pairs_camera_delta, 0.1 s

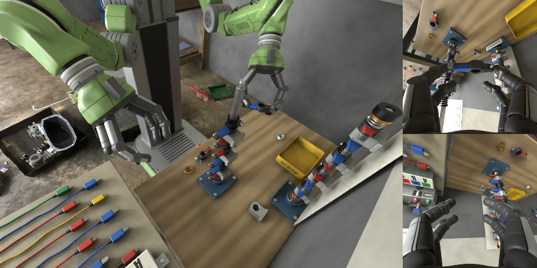R -102 22 368, 56 73 39, 43 -66 62, 50, tips 19 -33 147, 18 33 147, -18 33 147, -18 -33 147. L 165 -85 524, -12 99 12, 99 13 -5, 79, tips 19 50 146, 18 -45 147, -18 -35 146, -18 35 146. Base. Camera 1285, 5 -66 -75

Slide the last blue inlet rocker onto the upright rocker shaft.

R: position x=+0 y=+0 z=+0 grip=+1 thumb thumb_x=+0 thumb_y=+0 thumb_z=+0 index index_x=+0 index_y=+0 index_z=+0 middle middle_x=+0 middle_y=+0 middle_z=+0 ring ring_x=+0 ring_y=+0 ring_z=+0 | L: position x=-26 y=-27 z=-51 rotation rx=+0.2 ry=-6.0 rz=-6.3 grip=-15 thumb thumb_x=+0 thumb_y=-6 thumb_z=+0 index index_x=+1 index_y=+9 index_z=+0 middle middle_x=+0 middle_y=-1 middle_z=+0 ring ring_x=+0 ring_y=+1 ring_z=+0 | base forward=+0 left=+0 turn_left=+0.0
